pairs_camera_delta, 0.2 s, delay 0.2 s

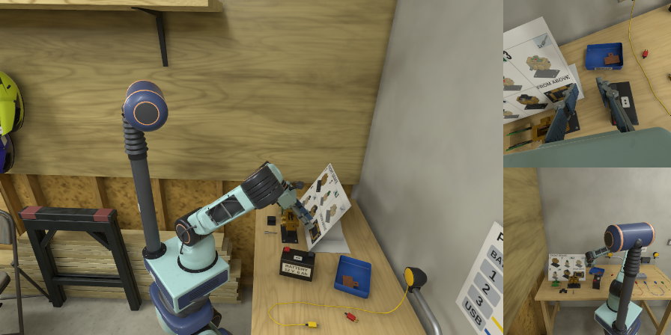R 237 219 1183, 64 72 27, -12 45 -89, 44. Camera 1781, 2 -90 -44

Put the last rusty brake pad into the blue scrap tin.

position x=-28 y=-40 z=+88 rotation rx=-0.6 ry=-0.8 rz=-5.5
